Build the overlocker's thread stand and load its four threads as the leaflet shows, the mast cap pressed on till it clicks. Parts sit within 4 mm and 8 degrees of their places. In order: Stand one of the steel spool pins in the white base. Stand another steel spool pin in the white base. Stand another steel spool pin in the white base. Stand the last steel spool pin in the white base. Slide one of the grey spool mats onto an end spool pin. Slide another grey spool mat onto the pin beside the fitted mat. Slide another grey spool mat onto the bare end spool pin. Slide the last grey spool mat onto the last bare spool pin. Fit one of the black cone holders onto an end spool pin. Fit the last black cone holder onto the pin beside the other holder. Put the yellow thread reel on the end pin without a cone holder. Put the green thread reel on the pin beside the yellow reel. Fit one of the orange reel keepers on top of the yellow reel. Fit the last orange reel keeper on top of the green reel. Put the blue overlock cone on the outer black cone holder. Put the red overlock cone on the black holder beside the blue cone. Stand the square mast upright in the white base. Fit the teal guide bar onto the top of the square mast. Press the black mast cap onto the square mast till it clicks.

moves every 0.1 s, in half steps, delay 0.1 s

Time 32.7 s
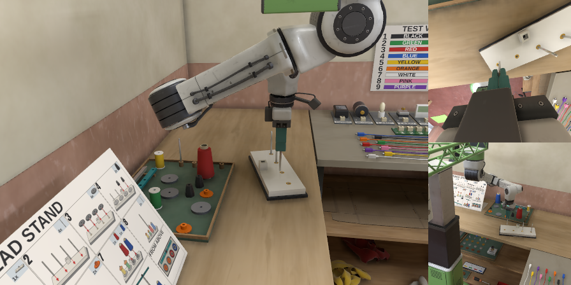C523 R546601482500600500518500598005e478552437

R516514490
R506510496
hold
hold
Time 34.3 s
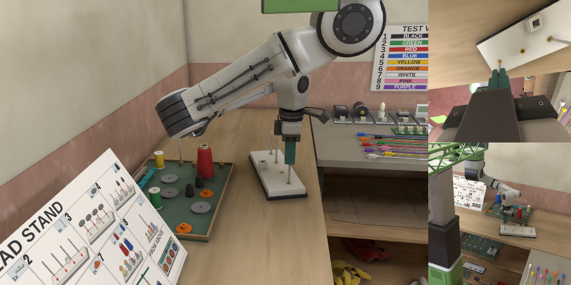C523 R549611480500600500518500598005e480556436

R500518500
R500510500
hold
hold
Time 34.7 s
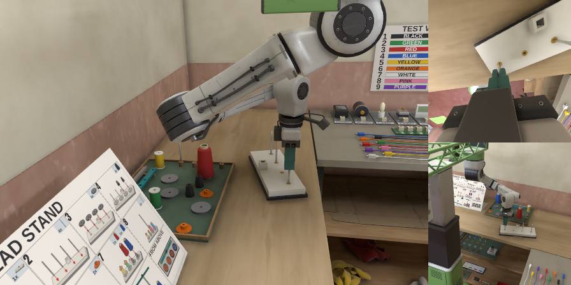C523 R549614480500600500518500598005e480557435

R500502500500500500515
hold
hold
hold
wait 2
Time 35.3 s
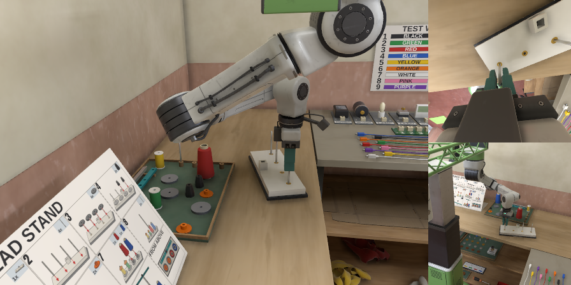C523 R549615480500600500518500598020e480557435

R500492500
R500482500
R497460501
R494434504e489472519
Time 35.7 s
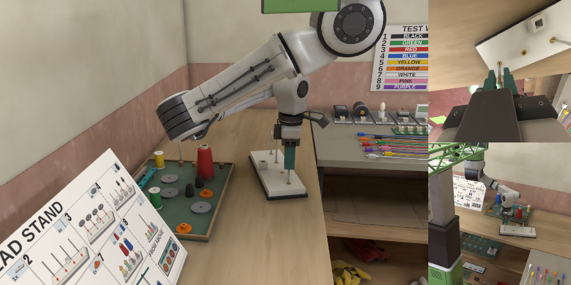C523 R549612480500600500518500598020e480557435

R480418511e475438526
R463412523e465412524
R443420533e466416502
R427438544e472436480
